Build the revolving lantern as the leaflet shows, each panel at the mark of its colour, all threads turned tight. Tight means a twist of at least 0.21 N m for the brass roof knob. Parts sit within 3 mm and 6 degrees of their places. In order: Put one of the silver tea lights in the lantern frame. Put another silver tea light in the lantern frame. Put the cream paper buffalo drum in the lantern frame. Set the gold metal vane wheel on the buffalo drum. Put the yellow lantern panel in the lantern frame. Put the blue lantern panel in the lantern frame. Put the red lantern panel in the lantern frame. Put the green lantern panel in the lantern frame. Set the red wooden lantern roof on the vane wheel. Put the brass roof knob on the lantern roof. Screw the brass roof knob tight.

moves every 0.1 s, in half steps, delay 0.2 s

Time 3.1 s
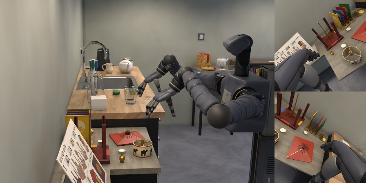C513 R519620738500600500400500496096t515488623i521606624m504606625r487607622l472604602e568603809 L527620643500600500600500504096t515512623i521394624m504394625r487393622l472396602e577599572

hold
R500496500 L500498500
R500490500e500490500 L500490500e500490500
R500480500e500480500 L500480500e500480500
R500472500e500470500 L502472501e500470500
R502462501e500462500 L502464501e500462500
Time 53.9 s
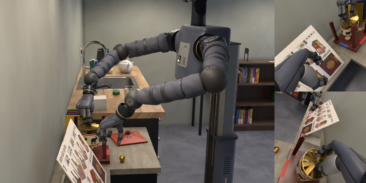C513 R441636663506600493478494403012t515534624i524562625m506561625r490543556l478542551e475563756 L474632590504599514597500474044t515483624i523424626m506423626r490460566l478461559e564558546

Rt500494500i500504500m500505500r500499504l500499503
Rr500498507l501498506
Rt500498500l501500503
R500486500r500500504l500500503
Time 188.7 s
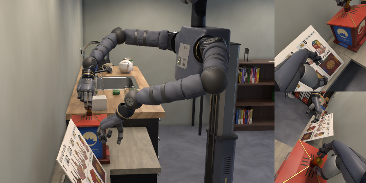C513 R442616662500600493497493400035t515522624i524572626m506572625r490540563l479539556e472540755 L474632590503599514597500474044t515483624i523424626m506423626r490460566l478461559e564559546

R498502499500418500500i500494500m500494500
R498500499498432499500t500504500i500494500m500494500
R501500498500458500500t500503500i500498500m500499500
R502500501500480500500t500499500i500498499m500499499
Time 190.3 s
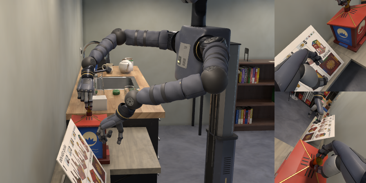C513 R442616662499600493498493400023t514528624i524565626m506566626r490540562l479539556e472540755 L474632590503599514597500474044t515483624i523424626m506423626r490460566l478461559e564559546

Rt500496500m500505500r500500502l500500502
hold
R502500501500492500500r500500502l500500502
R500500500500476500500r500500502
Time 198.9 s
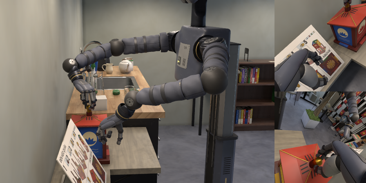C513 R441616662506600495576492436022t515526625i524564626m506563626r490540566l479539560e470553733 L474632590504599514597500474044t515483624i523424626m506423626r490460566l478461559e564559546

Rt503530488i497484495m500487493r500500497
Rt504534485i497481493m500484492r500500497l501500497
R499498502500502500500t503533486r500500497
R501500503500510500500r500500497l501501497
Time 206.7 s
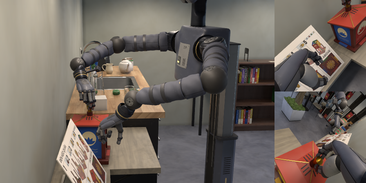C513 R442617663503600494548493413020t515530624i524565625m506565624r490540563l479540557e471551747 L473632590504599513597500474044t515483624i523424626m506423626r490460566l478461559e564559546

R502500501500512500500t503529488i497483494m499487495r500500497l500500498
R502500501500522500500t504530487l500500498
R502502501500528500500r500501497l500500498
R502502501500526500500m500487494l500501498
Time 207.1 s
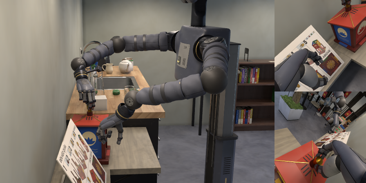C513 R442617663503600494543493410019t514530624i524564625m506564624r490540560l479539555e471551748 L474632590504599514597500474044t515483624i523424626m506423626r490460566l478461559e564559546

R500502500500520500500
R498502499500512500500t509530487r500501498l500501499
hold
R498502499
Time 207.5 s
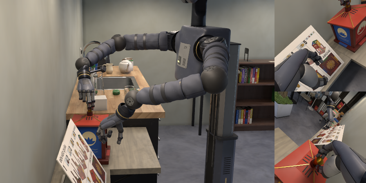C513 R442617663502600493527493404019t510530623i524563625m506565624r490541558l478540552e472549752 L474632590503599514597500474044t515483624i523424626m506423626r490460566l478461559e564559546

Rt511530487r500501499l500501499
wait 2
R498502499500508500500
R498502499500514500500t512530487m499485494r499501500
R498502499500524500500
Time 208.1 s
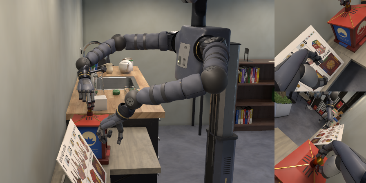C513 R442617663502600493526493404019t511530623i524563625m506565624r490542556l478542551e472548753 L474632590503599513597500474044t515483624i523424626m506423626r490460566l478461559e564559546

R498502499500530500500
R500502500500526500500
R498502499500518500500t515530487
R496502499500512500500
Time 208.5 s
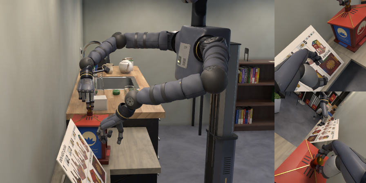C513 R442617663501600493510493401018t509531623i524563625m505566624r489543556l478542551e472546755 L474632590503599513597500474044t515483624i523424626m506423626r490460566l478461559e564559546

Rt518530487m500485493
hold
hold
Rt510516495i498492497m499492497
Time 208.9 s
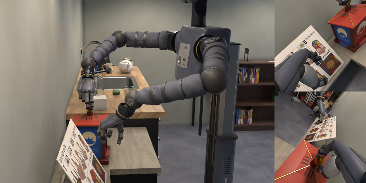C513 R442617663500600493504493400018t509531623i524563625m506565624r489543556l478542551e472544756 L474632590503599514597500474044t515483624i523424626m506423626r490460566l478461559e564559546

Rt499500500i500499500m499500500
Rt499499500i500501500m500502500
Rt500498500i500502500m500503500
Rt501497500i500503500m500504500
Rt503491500i500508500m500508500r500499502l500499501
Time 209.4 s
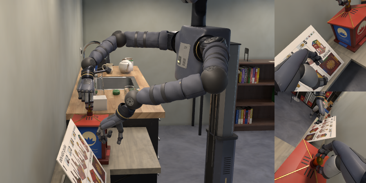C513 R442617663500600493503493400022t507529623i525565625m506567624r489543556l478542551e472544756 L474632590503599514597500474044t515483624i523424626m506423626r490460566l478461559e564559546

Rt505491501i499509500m501506501r500499504l500500503
Rt505494501i499506500l500499503
Rr500499506l501498506
Rt502499500
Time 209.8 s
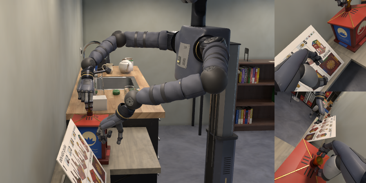C513 R442617663500600493503493400038t512520623i524573625m506574625r490542559l478541553e472544756 L474632590504599514597500474044t515483624i523424626m506423626r490460566l478461559e564559546

R502488501t501492500i500508500m500508500r500499504l501500503
R502470501t501485500i500515500m500515500l501500502
R510454508500492500500r500500502
R524446522500478500500
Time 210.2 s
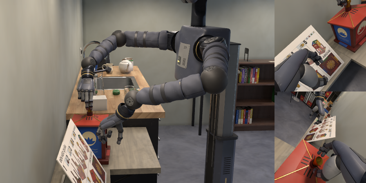C513 R442615663500600493503493400048t514515624i524579625m506579625r490541564l478540558e473543756 L474632590504599514597500474044t515483624i523424626m506423626r490460566l478461559e564559546

R541446539500468500500
R555454552500464500500
R564464558500464500500
R564472558501464498500
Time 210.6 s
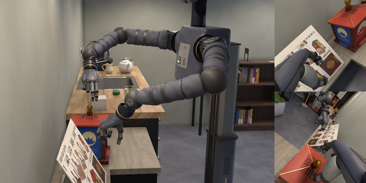C513 R449605669501600493520493402069t515505624i524589625m506589625r490541566l479539559e474539762 L474632590504599514597500474044t515483624i523424626m506423626r490460566l478461559e564559546

R555480548501470498500
R537486533501480498500
R521494518501488498500
hold
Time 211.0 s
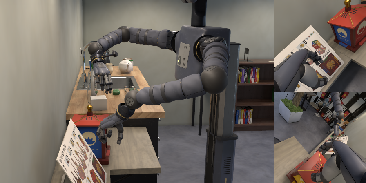C513 R461599680502600493542493410070t515504624i524589625m506589625r490541566l479539559e479538772 L474632590503599514597500474044t515483624i523424626m506423626r490460566l478461559e564559546

hold
R500500500
hold
hold
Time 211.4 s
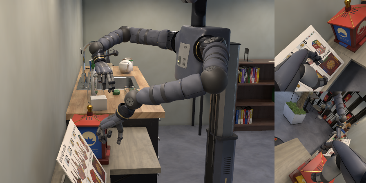C513 R463598681503600493545493411070t515504624i524589625m506589625r490541566l479539559e480538774 L474632590504599514597500474044t515483624i523424626m506423626r490460566l478461559e564559546

hold
hold
hold
hold
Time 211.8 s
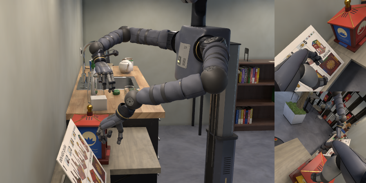C513 R463598681504600494545493411070t515504624i524589625m506589625r490541566l479539559e480538774 L474632590503599514597500474044t515483624i523424626m506423626r490460566l478461559e564559546

hold
hold
hold
hold
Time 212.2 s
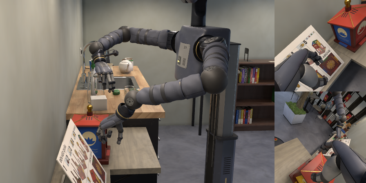C513 R463598681504600494545493411070t515504624i524589625m506589625r490541566l479539559e480538774 L474632590504599514597500474044t515483624i523424626m506423626r490460566l478461559e564559546

done
